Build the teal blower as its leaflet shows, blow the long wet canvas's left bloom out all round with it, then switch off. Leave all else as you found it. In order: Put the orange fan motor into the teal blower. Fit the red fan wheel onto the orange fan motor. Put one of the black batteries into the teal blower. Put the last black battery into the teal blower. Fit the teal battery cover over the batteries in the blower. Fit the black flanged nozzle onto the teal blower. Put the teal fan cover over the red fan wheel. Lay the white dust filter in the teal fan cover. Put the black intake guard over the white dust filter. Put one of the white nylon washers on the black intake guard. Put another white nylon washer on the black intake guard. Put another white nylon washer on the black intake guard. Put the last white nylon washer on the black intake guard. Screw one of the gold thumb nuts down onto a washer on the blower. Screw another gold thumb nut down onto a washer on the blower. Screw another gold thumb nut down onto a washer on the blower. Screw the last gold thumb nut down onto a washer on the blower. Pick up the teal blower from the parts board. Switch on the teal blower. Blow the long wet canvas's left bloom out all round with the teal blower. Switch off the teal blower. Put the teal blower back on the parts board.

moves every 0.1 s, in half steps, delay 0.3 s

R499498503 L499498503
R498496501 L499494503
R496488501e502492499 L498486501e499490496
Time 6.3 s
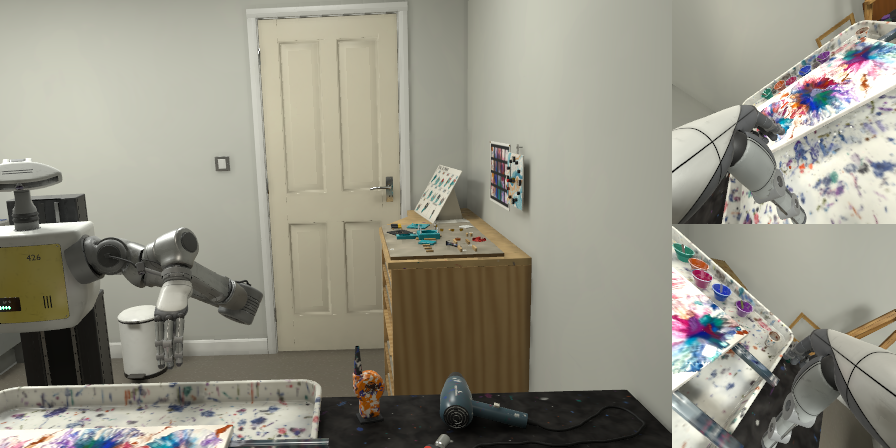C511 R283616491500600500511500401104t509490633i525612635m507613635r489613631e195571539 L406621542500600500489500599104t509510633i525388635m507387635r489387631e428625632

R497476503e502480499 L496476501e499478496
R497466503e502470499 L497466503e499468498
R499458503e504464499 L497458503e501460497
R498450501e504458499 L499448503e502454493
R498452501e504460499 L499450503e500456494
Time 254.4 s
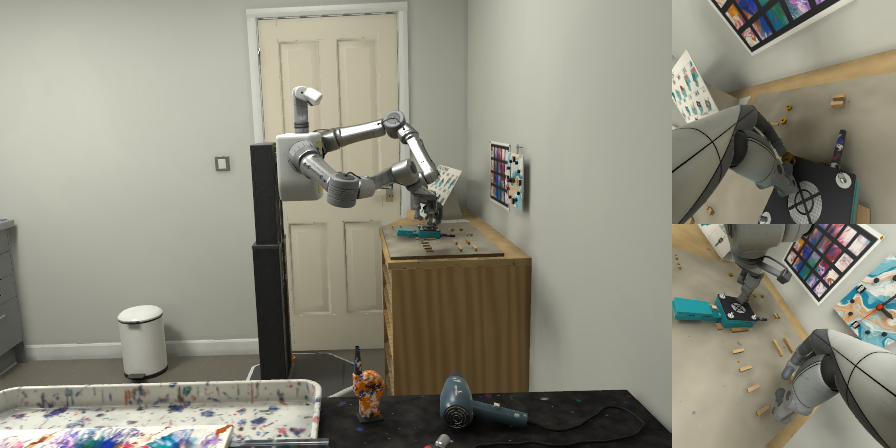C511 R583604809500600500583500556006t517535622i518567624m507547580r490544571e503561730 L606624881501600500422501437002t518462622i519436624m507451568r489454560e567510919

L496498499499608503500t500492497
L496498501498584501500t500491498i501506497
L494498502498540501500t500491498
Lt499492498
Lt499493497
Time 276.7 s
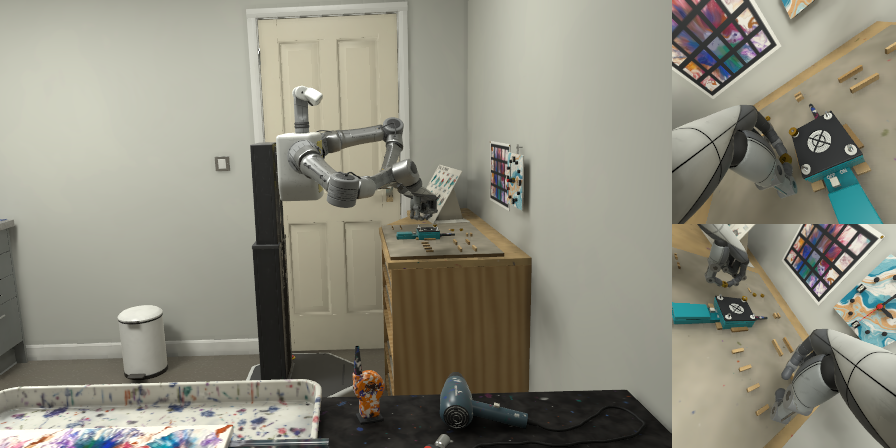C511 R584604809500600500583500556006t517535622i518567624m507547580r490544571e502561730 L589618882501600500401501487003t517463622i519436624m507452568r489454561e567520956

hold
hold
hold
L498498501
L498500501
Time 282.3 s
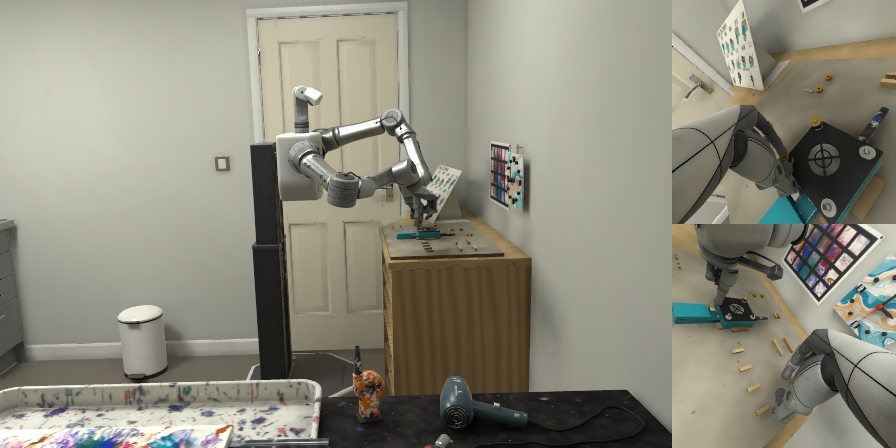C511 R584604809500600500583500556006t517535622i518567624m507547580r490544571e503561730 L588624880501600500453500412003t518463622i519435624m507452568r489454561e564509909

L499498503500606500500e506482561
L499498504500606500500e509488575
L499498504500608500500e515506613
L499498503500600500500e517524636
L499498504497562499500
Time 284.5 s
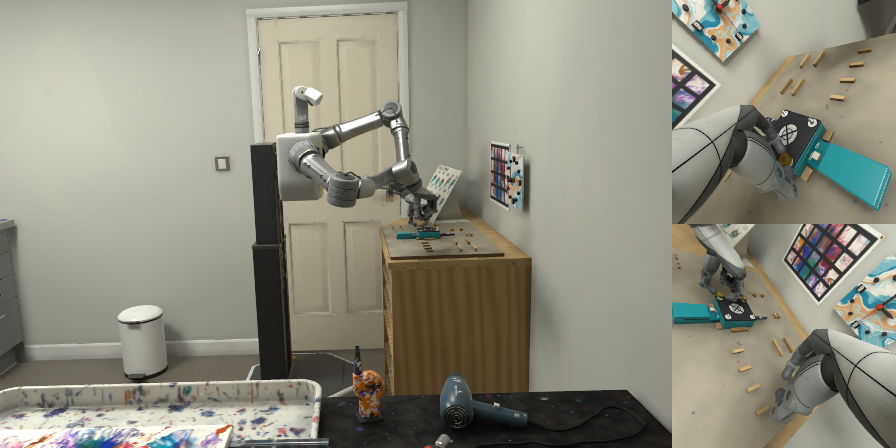C511 R584604809500600500583500556006t517535622i518567624m507547580r490544571e502561730 L588624881500600500413500549009t517467622i519430624m507453573r489456565e565500938

L496500499499390498500t500501500i499500500
L494500500499392498500e508542442
L494498500500392500500m500500501
L495498498501390502500
L497498499500392500500
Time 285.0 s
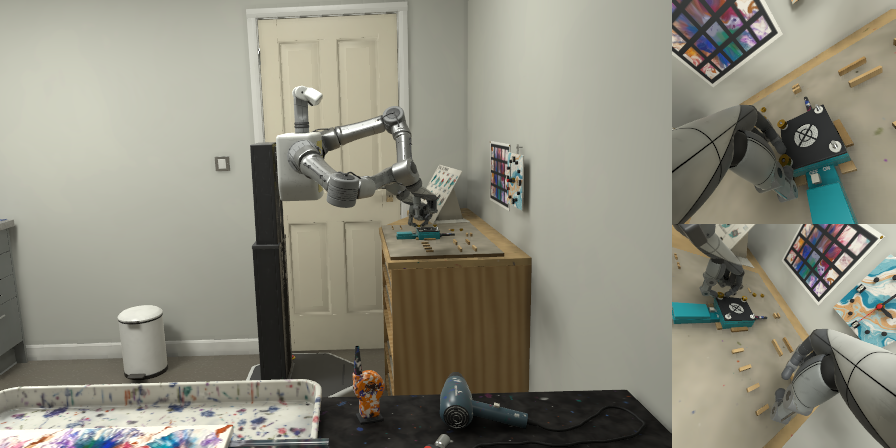C511 R584604809500600500583500556006t517535622i518567624m507547580r490544571e503561730 L588624880501600499408501460010t517468622i518430624m506453579r489457571e567509926

L497500499500392500500
L497500499498392501500
L500500500498392501500
L500500500498394501500
L500500500498394501500
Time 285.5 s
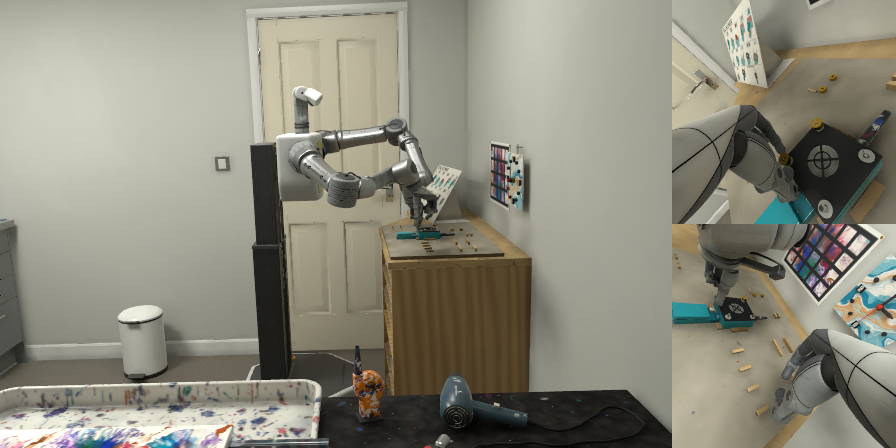C511 R584604809500600500583500556006t517535622i518567624m507547580r490544571e503561730 L588624880501600500478500403010t517468622i518430624m507453580r489457571e569520920

L501498502498392501500e505550521
L501498502498392501500
L501498502498394501500
L501500504498394501500
L501500504497394499500
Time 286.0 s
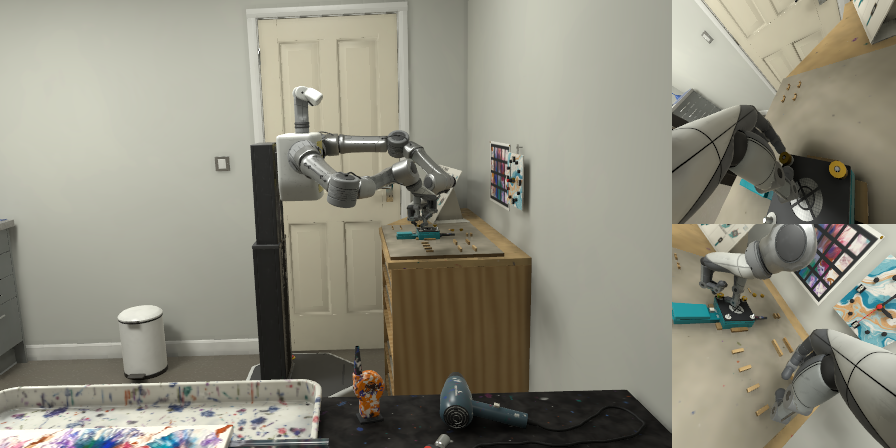C511 R584604809500600500583500556006t517535622i518567624m507547580r490544571e503561730 L588624879501600500572500430011t517468622i518430624m507453580r489457571e570534923

L502500506497392499500
L500498506497392499500
L498498507497392499500e483502605
L498498505496392499500
L498498505495392498500
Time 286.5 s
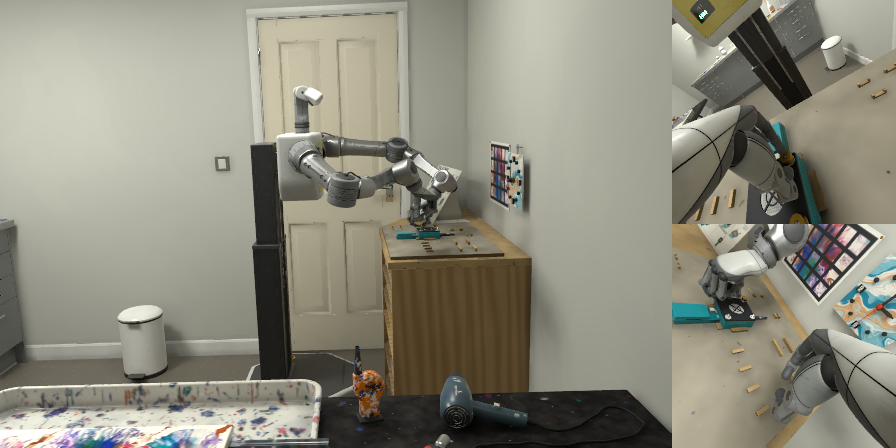C511 R584604809500600500583500556006t517535622i518567624m507547580r490544571e502561730 L589624879500600501597499525011t517468622i518430624m507453580r489457571e570542942

L498498505497394497500
L496498506497394497500
L495496504497394497500
L494496500497400499500
L490496497497408499500
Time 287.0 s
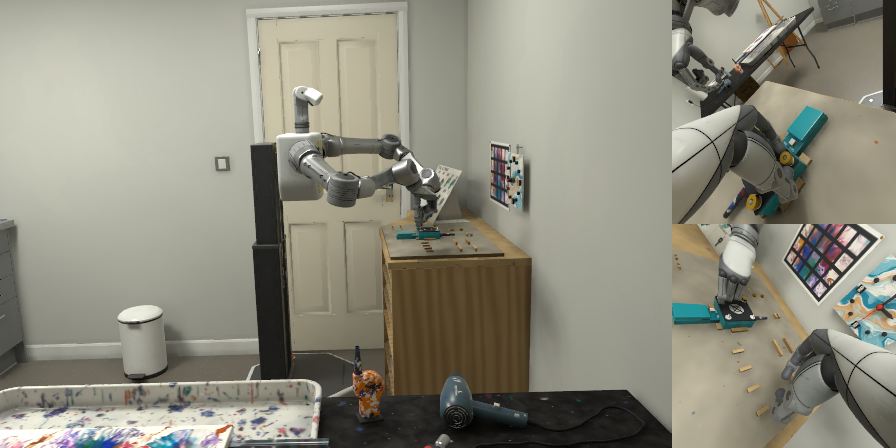C511 R584604809500600500583500556006t517535622i518567624m507547580r490544571e502561730 L589624880500600502529498596011t517468622i518430624m507453580r489457571e564539969

L490494495497410499500e514348356
L496492499497406497500e505390359
L501496508501400496500e501446398
L499498511503396497500t500499500e506494430
L496500512503392497500e513528458
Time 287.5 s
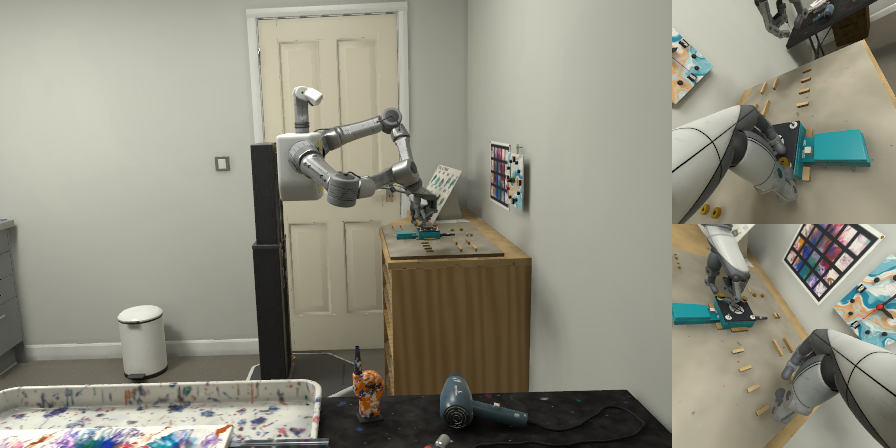C511 R584604809500600500583500556006t517535622i518567624m507547580r490544571e502561730 L588624879498600498442500581011t517469622i518430624m507453580r489457571e565508956

L492502507504392499500e519560476
L489502504506414498500e520568489
L489500504506458498500e511542494
hold
L494498502502500499500
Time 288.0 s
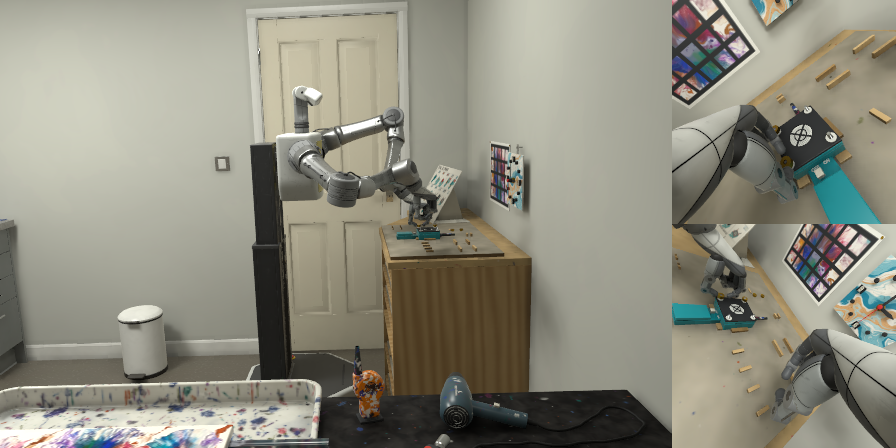C511 R584604809500600500583500556006t517535622i518567624m507547580r490544571e503561730 L589624880500600498400500496011t517468622i518430624m507453580r489457571e567507941

hold
hold
Lt501497500i501504500
Lt501495500i501506500
Lt501495500
L496498501t501495500i501506500
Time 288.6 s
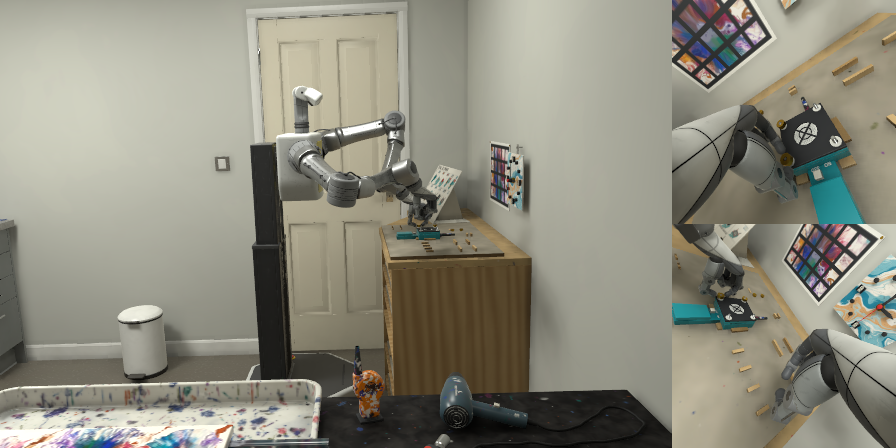C511 R584604809500600500583500556006t517535622i518567624m507547580r490544571e502561730 L588624881501600500401501485011t517468622i518430624m507453580r489457571e568512940

Lt500498500i500502499
Lt500496498i500505497m500500499r500500499
Lt500493497i501508495m500500496r500500497
Lt501493497i502509496
L498498501498520501500t501493497m500500497r500500497e500518538
L498498501498564501500t500493498m500500497r500500497e495540597
L501498504500596500500t500493498m500500497r500500497
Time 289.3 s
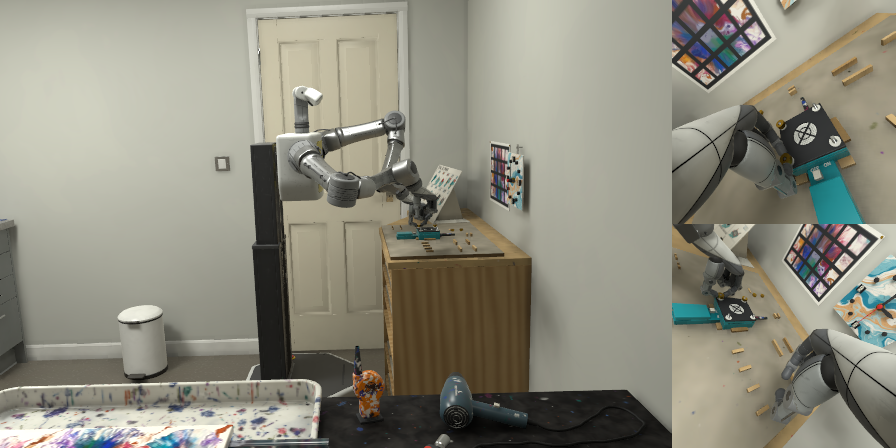C511 R584604809500600500583500556006t517535622i518567624m507547580r490544571e502561730 L588624881501600500401501485003t517463622i518435624m507453579r489457570e568512940

L502498506499606498500t500493498m500500497r500500497
L501498502498608501500t500493498m500500497r500499497
L500498500498608501500
L501498502498610501500t500493498m500500497r500499497
L501496502499610503500
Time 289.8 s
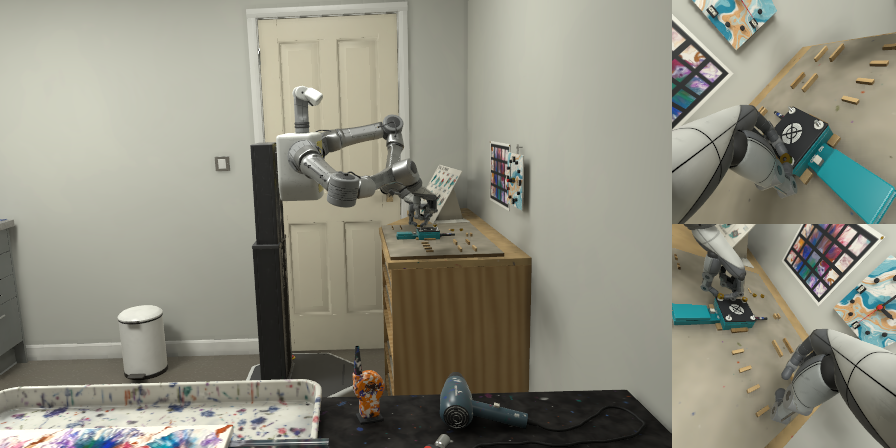C511 R584604809500600500583500556006t517535622i518567624m507547580r490544571e502561730 L588624881501600501416501554003t517463622i519435624m507453573r489457565e564516963

L501496502501608502500t501493498m500499497r500499498e508520487
L500498500501608502500
L500500500501608502500
L499496498501608502500t501493498m500499499r499499499
L499498498501608502500e525526407
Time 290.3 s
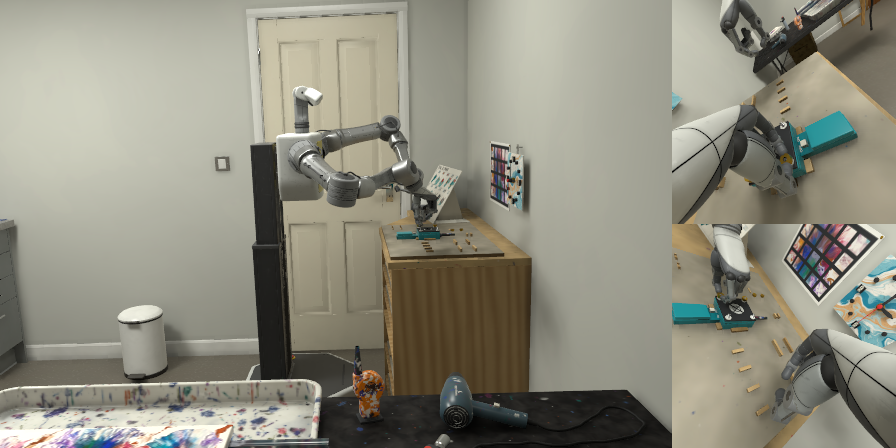C511 R584604809500600500583500556006t517535622i518567624m507547580r490544571e502561730 L589624880502600500493500600003t517463622i519435624m507453569r489455561e564518966

L499498498503608501500
L499496498503608501500
L497498499503608501500
L497498499503608501500
L497496499504608499500
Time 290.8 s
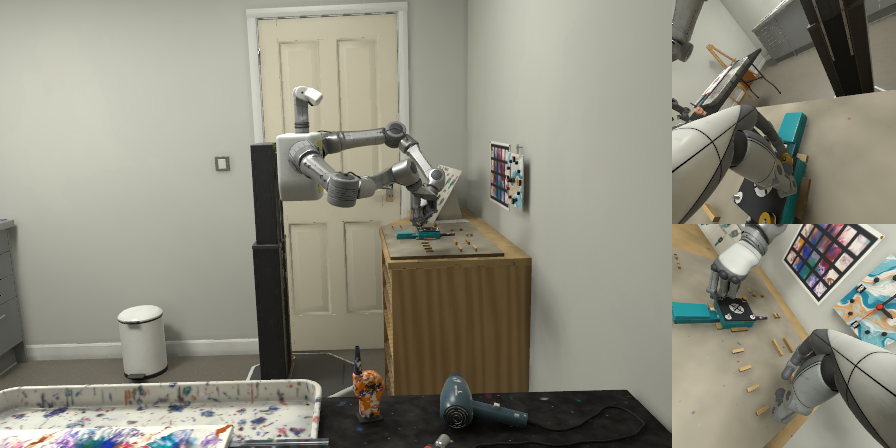C511 R584604809500600500583500556006t517535622i518567624m507547580r490544571e502561730 L589624880502600499581499558004t517463622i519435624m507451567r488454560e569525948

L496496499504608499500e494502413
L496498499504608499500
L496498499504608499500
L496496499504608499500
L496496499502608499500
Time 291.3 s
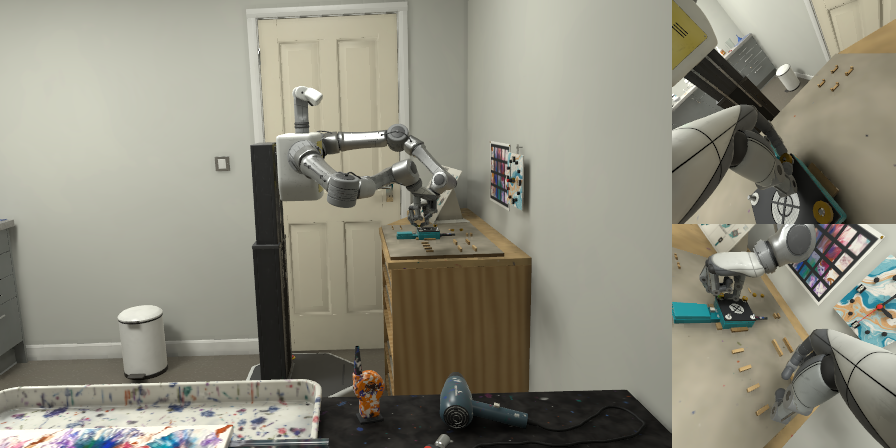C511 R584604809500600500583500556006t517535622i518567624m507547580r490544571e503561730 L588624879500600499592499461004t517463622i519435624m507451567r488454560e570527924

L496496501501610497500
L497496503501608497500
L499496503502608499500e483448474
L499496503502608499500
L497496503501606497500
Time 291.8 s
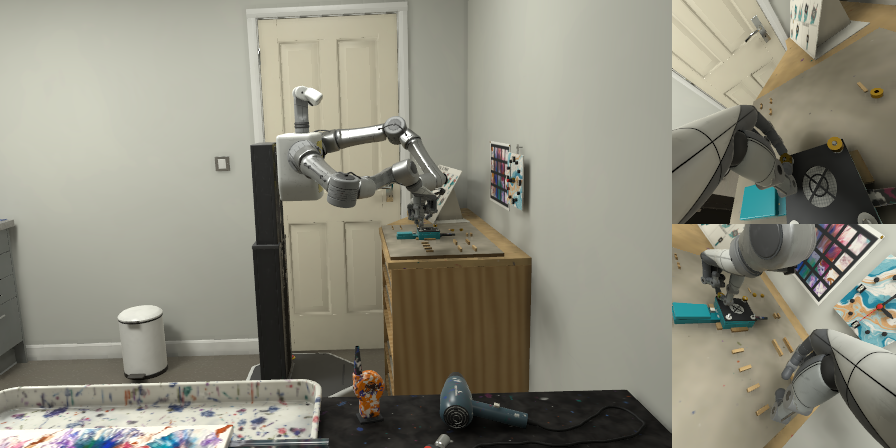C511 R584604809500600500583500556006t517535622i518567624m507547580r490544571e503561730 L588624880500600499514499401004t517463622i519435624m507451567r488454560e567517911

L499498504499606498500
L499498504500608500500
L499496504502608499500
L499496503502606499500e502476548
L499498503500606500500e516500596
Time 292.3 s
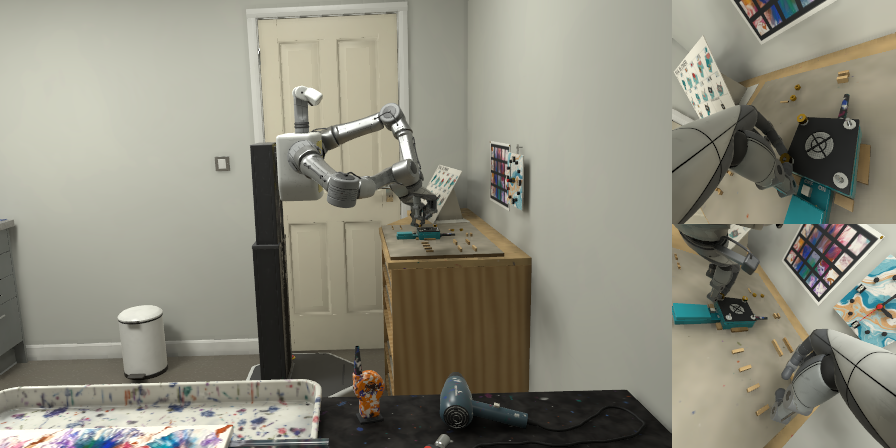C511 R584604809500600500583500556006t517535622i518567624m507547580r490544571e503561730 L588624880501600500423500437004t517463622i519435624m507451567r488454560e563502910

L499500504498606501500e522522645
L500498506497586499500e515530632
L499498504497544499500
hold
L498498501
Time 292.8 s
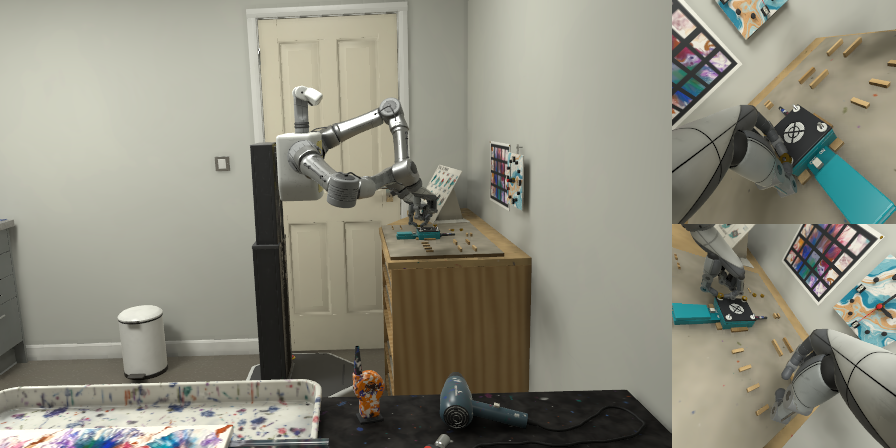C511 R584604809500600500583500556006t517535622i518567624m507547580r490544571e503561730 L588624881500600501409499541004t518463622i519435624m507451567r488454560e565499936

hold
Lt500496499i500505498
Lt500499500i500501500
Lt500501500i500499500
hold
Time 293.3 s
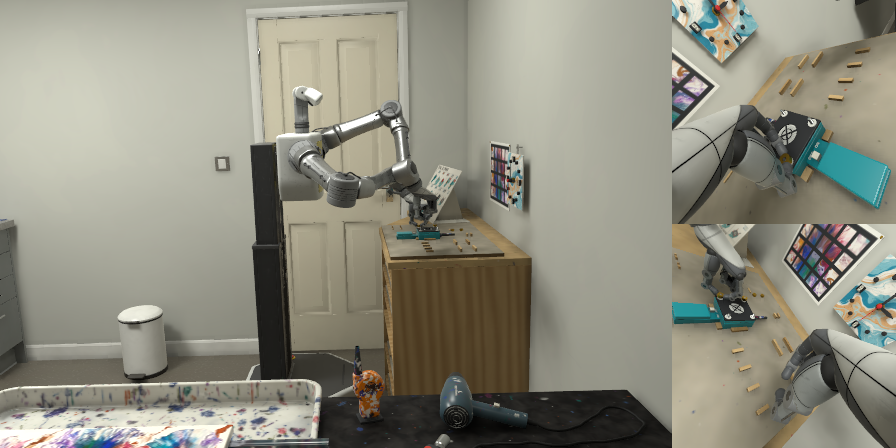C511 R584604808500600500583500556006t517535622i518567624m507547580r490544571e502561730 L588624881500600501414500552004t518463622i519435624m507451567r488454560e565499939

Lt500501500i500499500
Lt500501500
Lt499504499i500497499
hold
Lm500501503r500501502
Lt500501500m500502507r500501506
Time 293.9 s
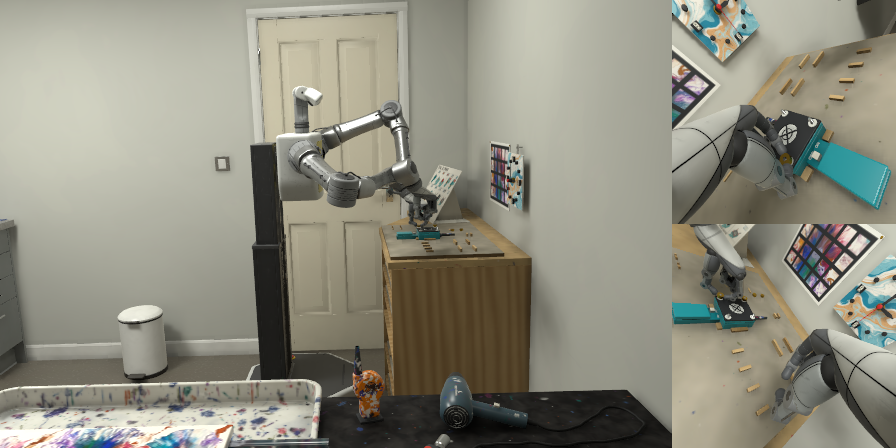C511 R584604809500600500583500556006t517535622i518567624m507547580r490544571e502561730 L588624881500600500414500551007t517465622i519432625m507451567r488454560e565500939

L498498501499480498500i499501500m500502508
L498498501499436498500i499501500m500501508r501501506
L496498499500404500500m500500506r501501505
L496500499500394500500m500500502r501501505e511534439
L496500499500392500500m500499502
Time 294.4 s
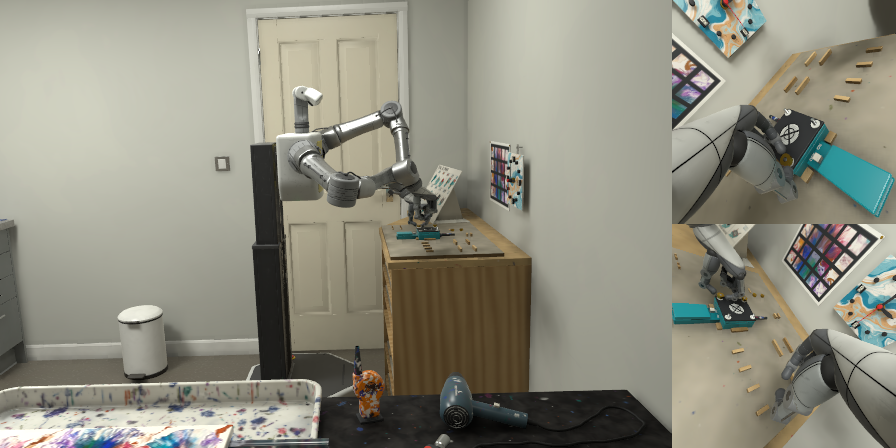C511 R584604809500600500583500556006t517535622i518567624m507547580r490544571e502561730 L588624881501600500408501540010t517468622i518430624m507453575r488455565e565500938

L496498499500392500500
L496498499500392500500
L496500499500392500500m500500501
L497500499500392500500
L499498498500392500500
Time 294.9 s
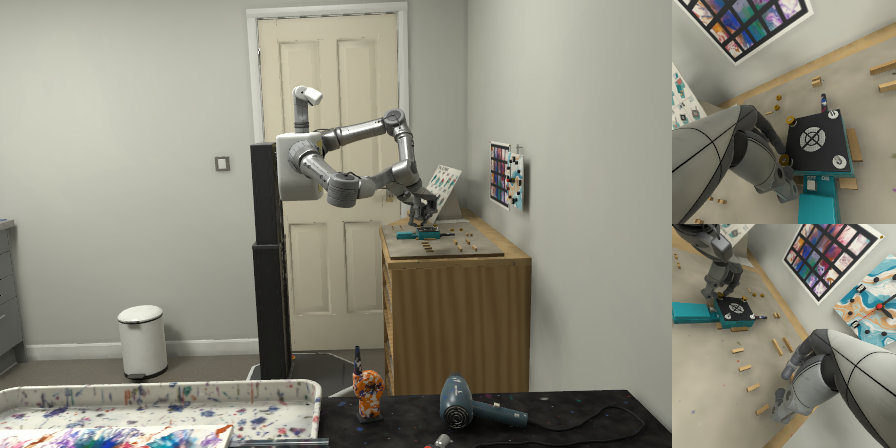C511 R584604808500600500583500556006t517535622i518567624m507547580r490544571e503561730 L588624880501600499417500444010t517468622i518431624m507453579r490456571e568510926

L499498498500392500500e504554486
L499500498498394501500
L500500500498394501500
L501500502498394501500
L501500502498394501500
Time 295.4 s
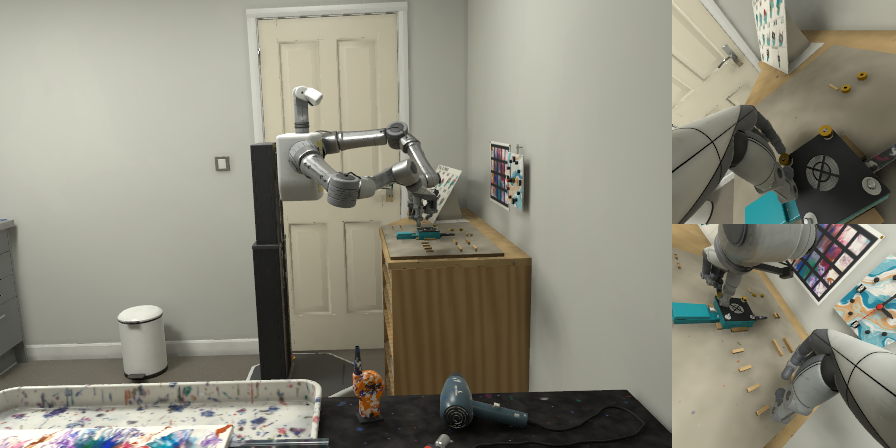C511 R584604809500600500583500556006t517535622i518567624m507547580r490544571e503561730 L588624879501600500505500400010t517468622i518430624m507453580r490456571e569524919

L501500504498394501500
L501498502497394499500
L501498504497394499500
L500500506497394499500e499524578
L500500506497394499500
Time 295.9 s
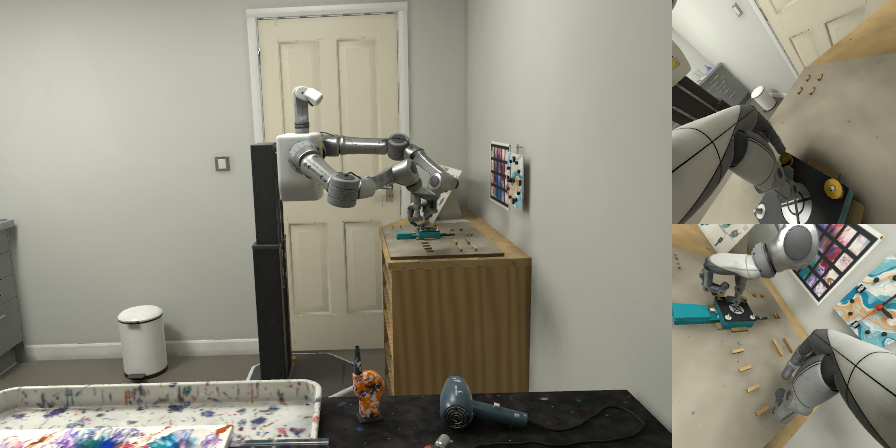C511 R584604809500600500583500556006t517535622i518567624m507547580r490544571e503561730 L588624879501600500588500452010t517468622i518430624m507453580r490456571e570538927

L499498504497394499500
L499498504496392499500
L498498505496392499500
L498498505497394499500e474482591
L496498506497394497500
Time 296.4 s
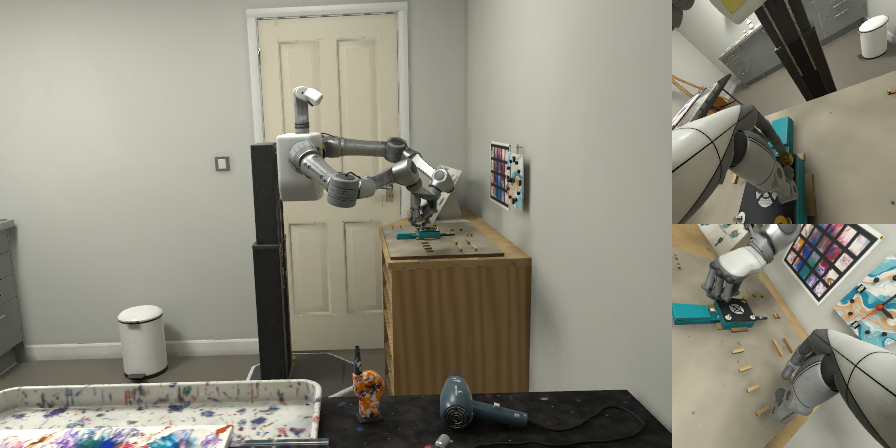C511 R584604809500600500583500556006t517535622i518567624m507547580r490544571e502561730 L589624879501600501587499549010t517468622i518430624m507453580r490456571e569542950

L496498506497394497500
L495498504497396497500
L494498500497402497500
L490496495497408499500
L490494495497410499500e512356350
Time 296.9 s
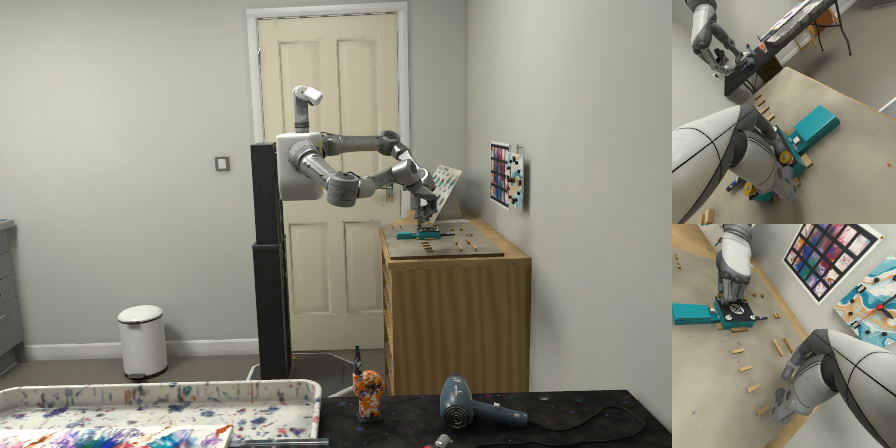C511 R583604809500600500583500556006t517535622i518567624m507547580r490544571e502561730 L589625881500600501504499600010t517468622i518430624m507453580r490456571e563535972

L496490501499410496500e501408373
L499496511502404495500e500458407
L498498511503400497500t500499500e505494435
L494502513505428496500e508510461
L491502510505470496500e506510479
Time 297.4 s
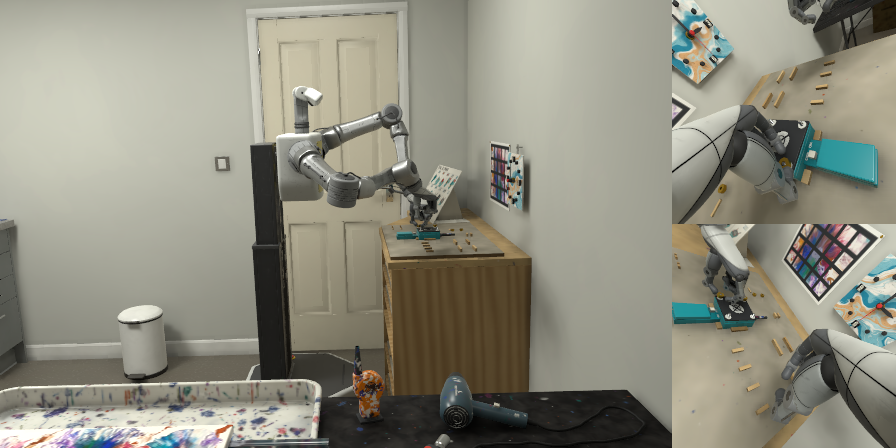C511 R583604808500600500583500556006t517535622i518567624m507547580r490544571e502561730 L589624879499600497419501558011t517469622i518430624m507453580r490456571e565501944

Le502504493
hold
Li500501500
Lt500496500i500504500
L496498501500500500500i501505500
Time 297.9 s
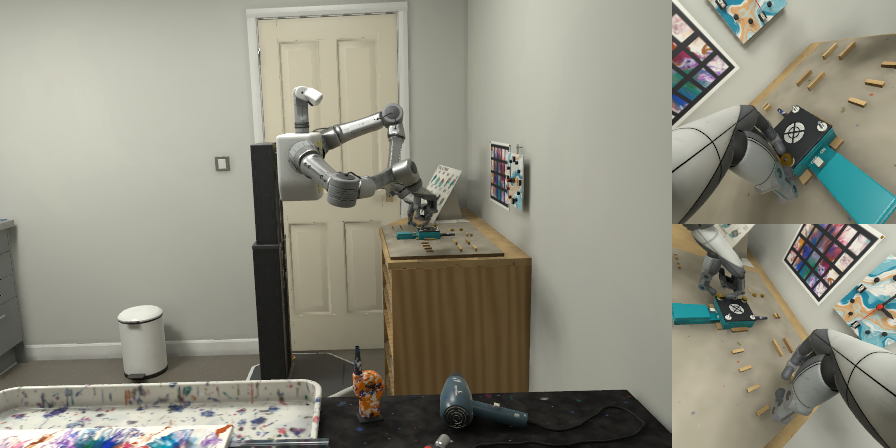C511 R584604809500600500583500556006t517535622i518567624m507547580r490544571e503561730 L588624881501600499404501529010t517468622i518430624m507453580r490456571e565502940

Lt501496500i501505500
Lt501496500i500501499
Lt501496500i500500499
Lt500498499i500504498
L499498503t500496498i501508497m500500497r500500498
L499498503500502500500t500494497i501510496r500500497
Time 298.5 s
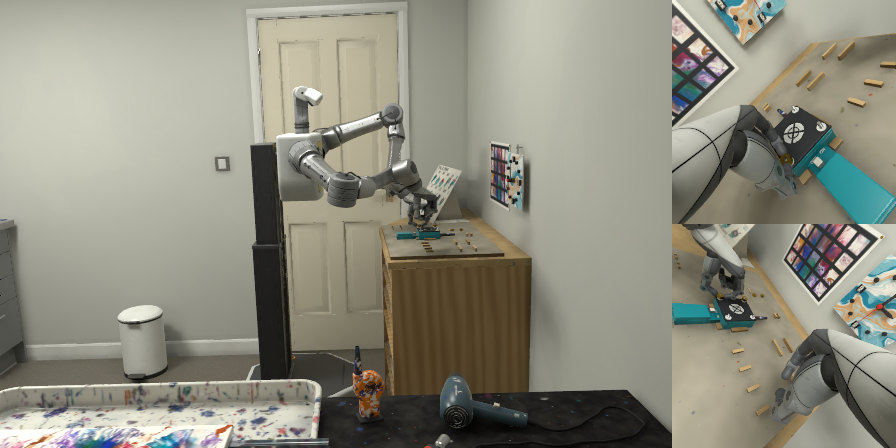C511 R584604809500600500583500556006t517535622i518567624m507547580r490544571e502561730 L588624881501600500404501529004t517463622i518433624m507453580r490456571e565502939

L500498500500532500500t500494498m500500496
L500498500500576500500t500494498i501508497m500500497r500500497
L501498502500600500500t500493498m500500497r500500497
L499498503498608501500t500493498m500500497
L501498502498610501500t500493498m500500497r500500497
L501500502500608500500
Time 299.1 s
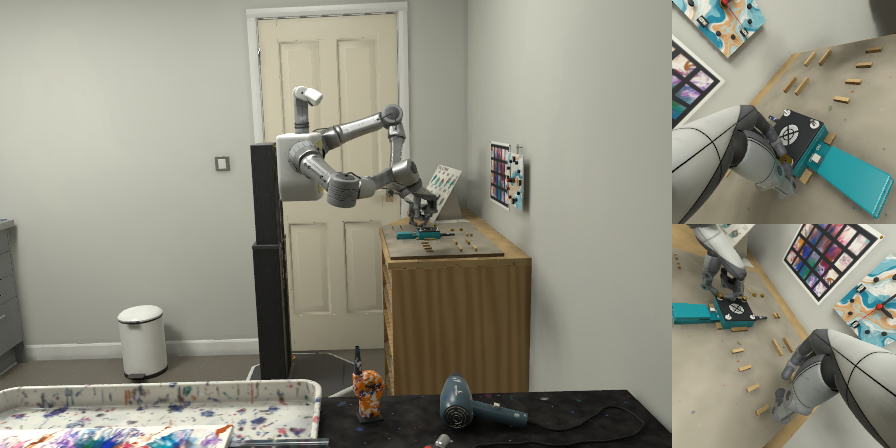C511 R584604808500600500583500556006t517535622i518567624m507547580r490544571e503561730 L588624880501600500416500553003t517464622i519436623m507453576r490456568e565504948

L501500504500608500500t500493498m500500497r500499497
L501498502501608502500
L502498499501608502500t500493498m500500497r499499498
L501500497499608503500
L499500498501608502500t500494498m500499498r499499498
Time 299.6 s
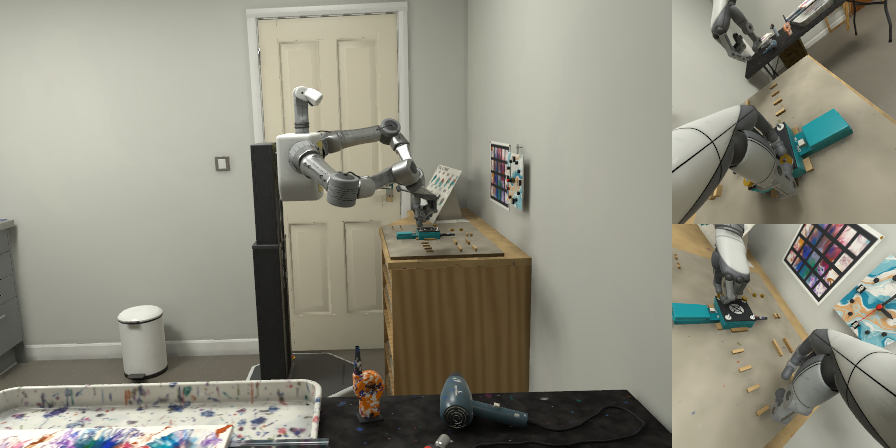C511 R584604809500600500583500556006t517535622i518567624m507547580r490544571e502561730 L589624880502600501501499600003t517463622i519436623m507453572r490456563e564523968

L497498499501608502500
L497498497503608501500t500494498m500499499r500499499
L497498497502608499500t500494498
L497498497502608499500t500495498
L497498499502608499500t500495498e501488396
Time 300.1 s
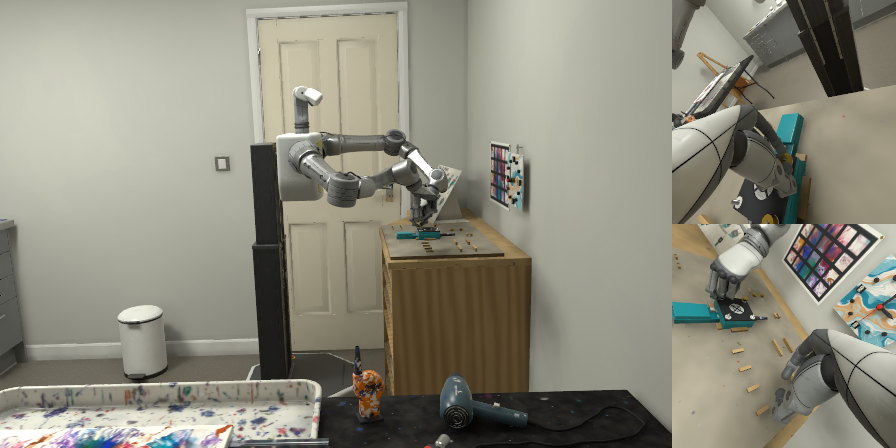C511 R584604809500600500583500556006t517535622i518567624m507547580r490544571e502561730 L589624880501600499586500551003t518462621i518435624m507452568r489454560e569534951

L496498499504608499500t499495499
L496498499504608499500t499495499
L496498499504608499500t499494499
L496498501502608499500t500494498
L496498501502608499500t499494498
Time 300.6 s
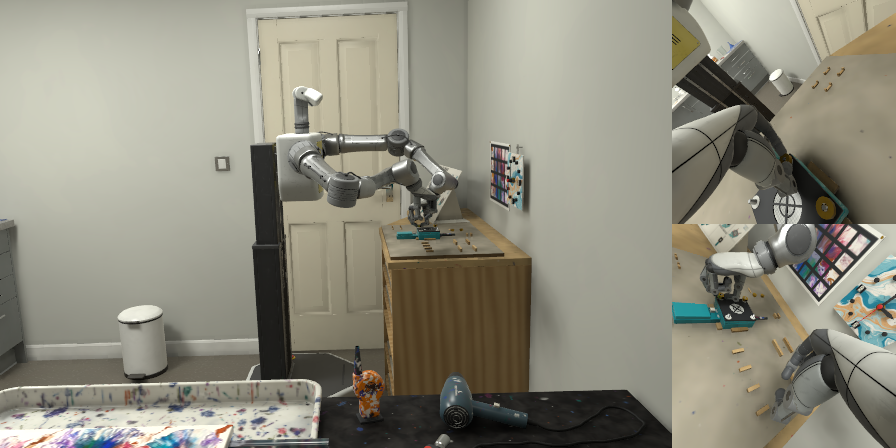C511 R584604809500600500583500556006t517535622i518567624m507547580r490544571e503561730 L588624879501600499584499445003t518462622i518435624m507452568r489454560e570530923

L496498501502610499500t499494498e488448466
L496498501502610499500t499494498
L497498503502608499500t499494498
L497498503502606499500t499494498
L497498503500606500500t499494498
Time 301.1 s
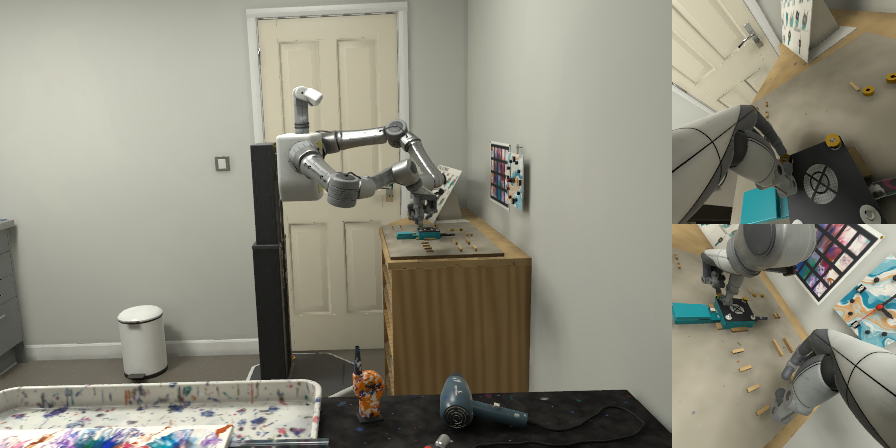C511 R584604809500600500583500556006t517535622i518567624m507547580r490544571e503561730 L588624880500600499507499400003t518463622i518435624m507452568r489454560e568520915

L498498505500608500500t499494498e489452512
L498498505499608498500t499494498
L499498504499606498500t499494498
L499498504500606500500t499494498
L499498504500606500500t499494498
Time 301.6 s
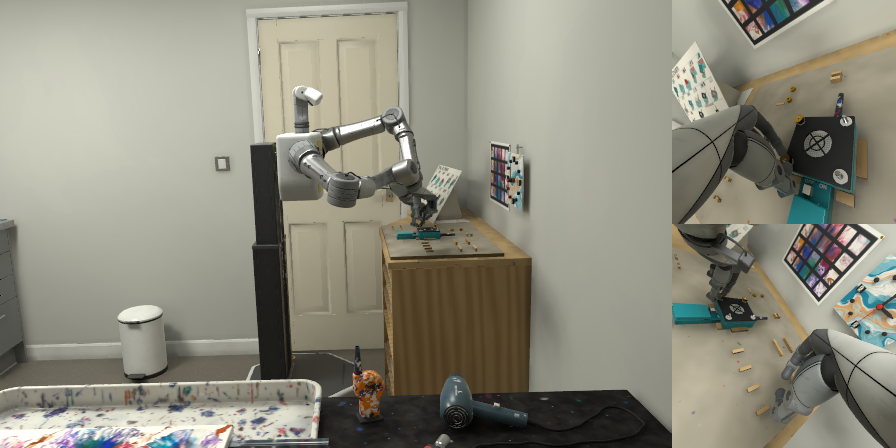C511 R584604809500600500583500556006t517535622i518567624m507547580r490544571e503561730 L588624880500600500413500451003t518463622i518435624m507452568r489454560e565503918

L499500504500604500500t499494498e505504595
L499498504499574498500t499494498e506518593
L499498504497530499500t499494498
Lt499494498
Lt499494498
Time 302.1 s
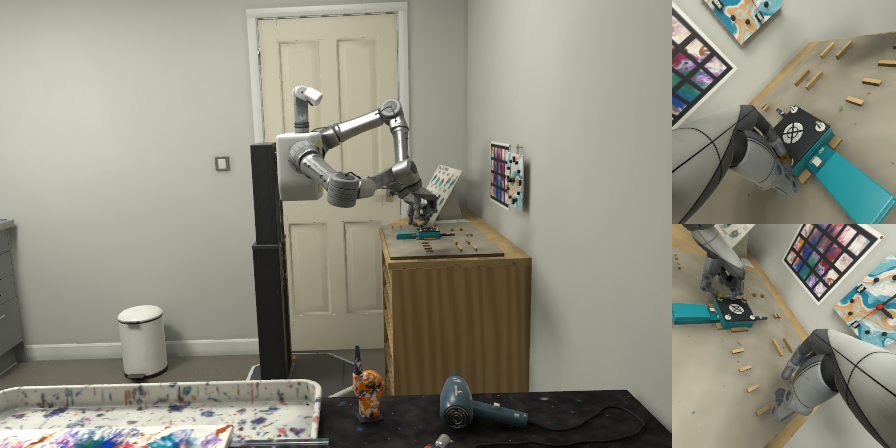C511 R584604809500600500583500556006t517535622i518567624m507547580r490544571e503561730 L588624880500600501408500539003t518463622i518435624m507452568r489454560e564498932

Lt499495498i501507497
Lt500498500i501503499
Lt500501500i500499500
hold
hold
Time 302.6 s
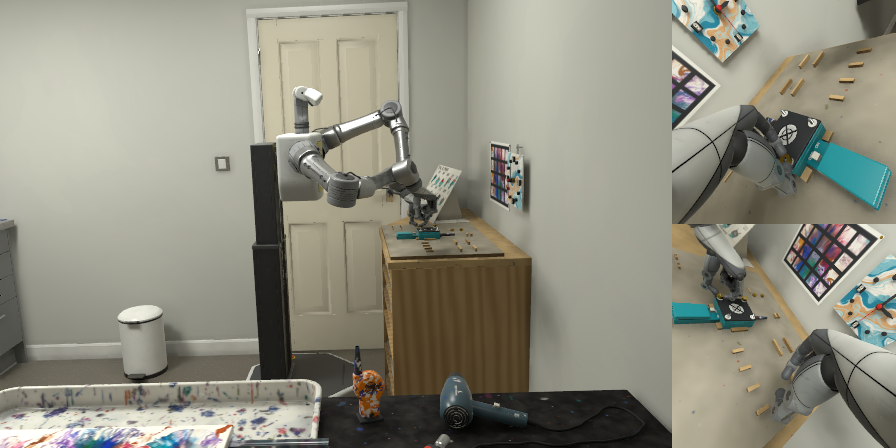C511 R584604808500600500583500556006t517535622i518567624m507547580r490544571e502561730 L588624880501600500414501551003t518463621i518435624m507452568r489454560e565500938

Lt500501500i500499500
Lt500502500i500498500
Lt499504500i499496500
hold
Lm500501505r500502504
Lm500501506r501503507
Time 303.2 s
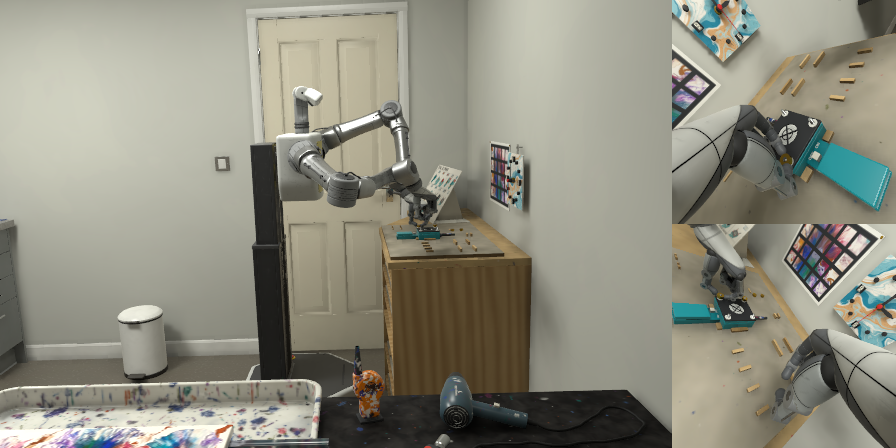C511 R584604809500600500583500556006t517535622i518567624m507547580r490544571e502561730 L588624881501600500414501551007t517465622i518432624m507452568r489454560e565500938

L499490503t500501500m500500506r500502508e499500511
L499478503m500500507r500501506e497496522
L497472503m500500506r500500504e495488516
L496472501t500501501m500501505e494480506
L498480501m500500502r500500502
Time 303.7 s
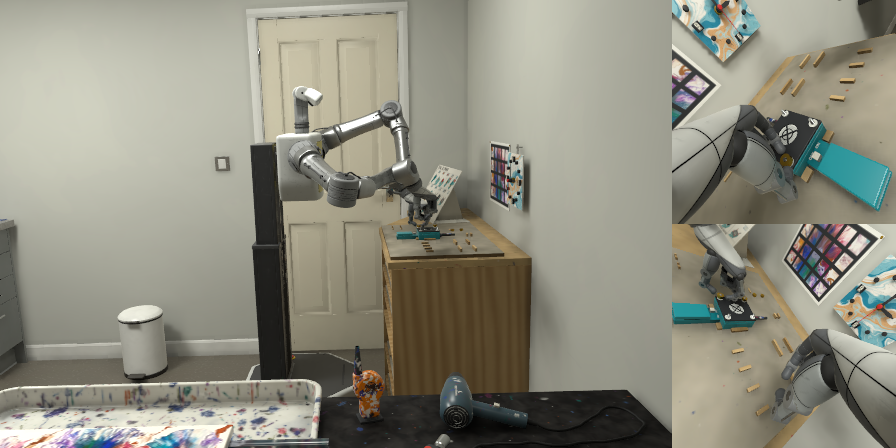C511 R584604809500600500583500556006t517535622i518567624m507547580r490544571e502561730 L588624881501600500414501550011t517468622i518429624m507453573r489457567e565500939

Lm500500501
hold
hold
hold
hold
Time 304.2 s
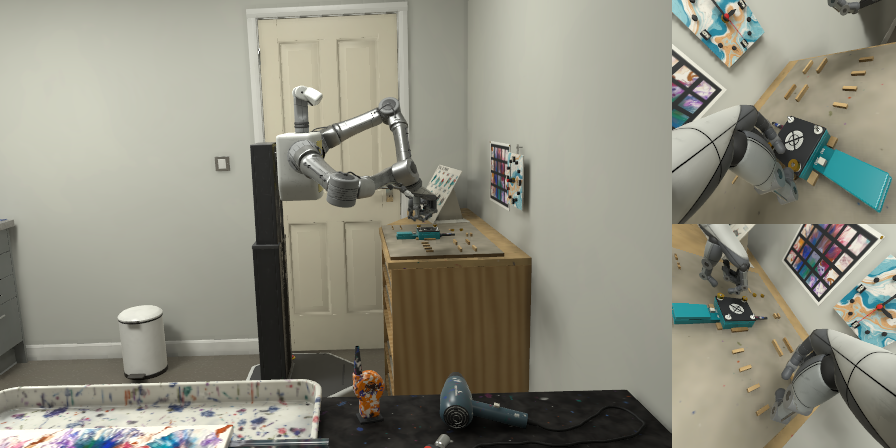C511 R583604809500600500583500556006t517535622i518567624m507547580r490544571e502561730 L588618881501600500414501551013t516470622i518429624m507453580r489457571e563496942

L496484501500494500500
L496474501500482500500
L499480503500454500500
L499492503500426500500e507514458
L498498501500408500500e512524441
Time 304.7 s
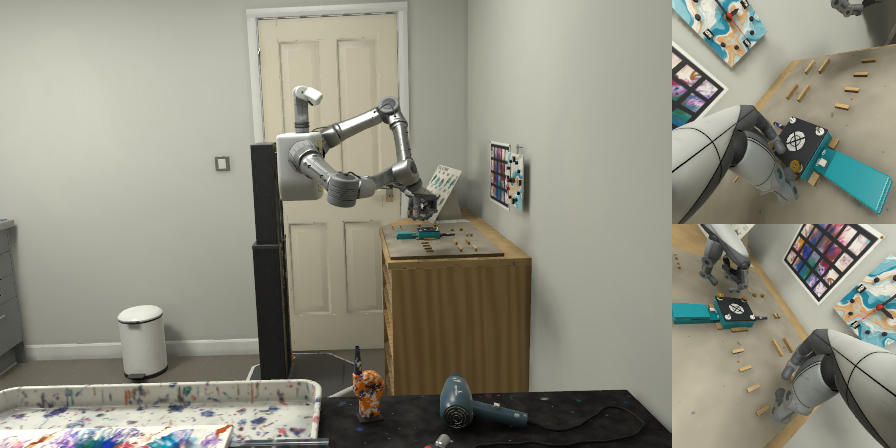C511 R584604809500600500583500556006t517535622i518567624m507547580r490544571e502561730 L588616881501600500412501547013t516470623i518429624m507453580r489457571e563495942

L498500501500400500500
L496500501500396500500
L496500501500396500500e510540442
L496500501500396500500
L496500501500396500500
